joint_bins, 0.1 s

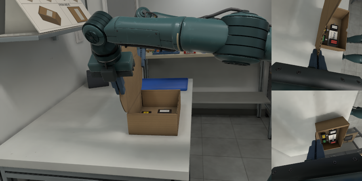R joints 96 24 -76 43 -71 95 -66, 619 -160 168, -1 49 -87, -100 0 1, 2. L joints 107 23 -107 41 -43 87 -73, 619 164 167, -2 -49 -87, -100 1 1, 2. Torso joints 381. Base. Camera 417 832 387, 22 -93 -31, -98 -20 -8

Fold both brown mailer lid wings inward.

126 143 128 160 126 114 162 0 135 142 124 159 125 108 159 0 128 128 128 128
